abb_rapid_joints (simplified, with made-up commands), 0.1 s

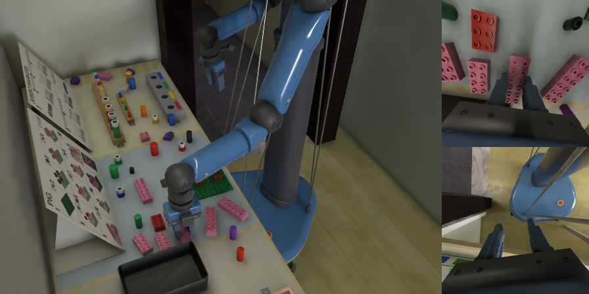R joints -4 -55 141 0 -97 -1, 75 -216 88, -19 -1 -98, -9 100 0, 46. L joints 4 19 72 0 -91 70, 553 253 22, 0 0 -100, -96 26 0, 30. Torso joints 700. Base. Camera 958 942 1056, -46 -59 -67, -79 61 0
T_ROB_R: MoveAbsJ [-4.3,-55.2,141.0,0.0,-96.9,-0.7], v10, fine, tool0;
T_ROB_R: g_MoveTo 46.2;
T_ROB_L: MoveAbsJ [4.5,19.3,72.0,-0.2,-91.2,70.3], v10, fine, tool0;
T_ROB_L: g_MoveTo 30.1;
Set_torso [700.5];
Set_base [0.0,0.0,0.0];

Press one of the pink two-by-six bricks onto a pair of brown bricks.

T_ROB_R: MoveAbsJ [-4.0,-55.3,141.1,-0.1,-96.8,-1.0], v20, fine, tool0;
T_ROB_L: MoveAbsJ [3.7,17.5,78.9,-0.2,-96.2,71.1], v300, fine, tool0;
T_ROB_L: g_MoveTo 0.0;
Set_base [0.2,-0.1,0.0];
